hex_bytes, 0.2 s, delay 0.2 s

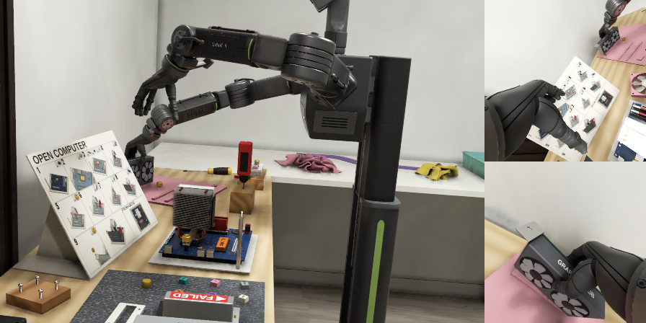R -350 414 1854, 0 100 0, -94 -1 34, 29, tips 15 20 104, 16 62 105, 2 61 105, -11 60 102, -23 72 93. L -190 162 1304, 0 100 0, 84 0 -54, 81, tips 13 10 103, 18 -89 104, 3 -90 105, -11 -90 102, -24 -88 86. Base. Camera 513, 1 20 98, 100 -6 0

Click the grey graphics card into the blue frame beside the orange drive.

7FD7FA784800800800D378008008008008008008008008008008008008008008008027FC800800800800000800800800800800800800800800800800800800800800800800800
